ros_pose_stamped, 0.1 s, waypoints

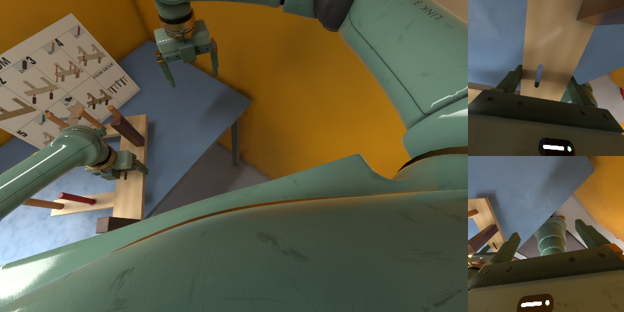R 513 -44 267, -1 -1 -100, 1 -100 1, 110. L 378 243 70, 0 0 -100, -16 -99 0, 85. Base. Camera 113 -36 629, 36 -11 -93, -30 -95 -1
right_pose: {position: {x: 0.5133, y: -0.0442, z: 0.2670}, orientation: {x: 1.000, y: 0.005, z: -0.005, w: 0.003}}
right_gripper: {position: 0.1100}
left_pose: {position: {x: 0.3783, y: 0.2432, z: 0.0699}, orientation: {x: 0.997, y: -0.079, z: -0.002, w: 0.001}}
left_gripper: {position: 0.0847}
base: {forward: 0.0000, left: 0.0000, turn_left: 0.000}

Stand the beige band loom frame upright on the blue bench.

right_pose: {position: {x: 0.5126, y: -0.0445, z: 0.2675}, orientation: {x: 1.000, y: 0.004, z: -0.009, w: -0.001}}
left_pose: {position: {x: 0.3887, y: 0.2336, z: 0.0727}, orientation: {x: 1.000, y: -0.025, z: 0.002, w: -0.002}}
left_gripper: {position: 0.0747}
base: {forward: 0.0000, left: 0.0007, turn_left: -0.001}
